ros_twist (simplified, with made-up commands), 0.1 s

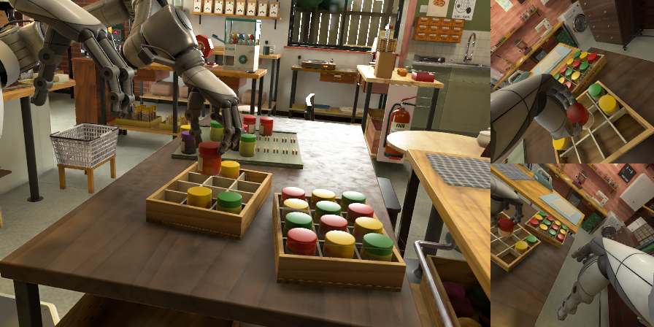R 617 -293 253, 0 0 -100, 100 0 0, 104, tips 9 -10 133, 25 112 135, 6 113 135, -11 113 131. L 728 -37 137, -1 1 -100, -98 18 1, 36, tips 14 -23 134, 26 -77 136, 7 -75 135, -11 -46 60. Base. Camera 938 -800 365, -17 93 -32, 98 20 6

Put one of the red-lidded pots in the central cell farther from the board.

right_twist: {linear: {x: 0.000, y: 0.000, z: 0.000}, angular: {x: 0.00, y: 0.00, z: 0.00}}
right_gripper: {position: 0.104}
right_thumb: {thumb_x: 0.000, thumb_y: 0.000, thumb_z: 0.000}
right_index: {index_x: 0.000, index_y: 0.000, index_z: 0.000}
right_middle: {middle_x: 0.000, middle_y: 0.000, middle_z: 0.000}
right_ring: {ring_x: 0.000, ring_y: 0.000, ring_z: 0.000}
left_twist: {linear: {x: 0.017, y: -0.032, z: -0.018}, angular: {x: 0.00, y: 0.00, z: -0.24}}
left_gripper: {position: 0.022}
left_thumb: {thumb_x: 0.000, thumb_y: 0.000, thumb_z: 0.000}
left_index: {index_x: 0.000, index_y: 0.000, index_z: 0.000}
left_middle: {middle_x: 0.000, middle_y: 0.000, middle_z: 0.000}
left_ring: {ring_x: 0.000, ring_y: 0.000, ring_z: 0.000}
cmd_vel: {linear: {x: 0.000, y: 0.000}, angular: {z: 0.00}}
